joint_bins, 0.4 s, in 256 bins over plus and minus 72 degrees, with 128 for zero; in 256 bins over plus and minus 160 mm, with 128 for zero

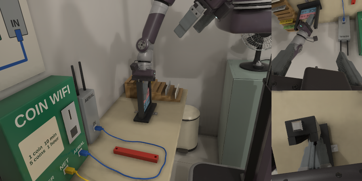R joints -38 85 5 64 49 21 83, 432 178 101, 0 34 -94, 100 -1 0, 5. L joints 79 -2 36 137 65 46 12, 234 314 404, 61 -29 -73, 45 89 2, 94. Torso joints 933. Camera 200 915 483, 31 -86 -41, -95 -30 -7

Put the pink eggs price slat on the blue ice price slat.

128 128 128 128 128 128 128 64 128 128 128 128 128 128 128 255 128
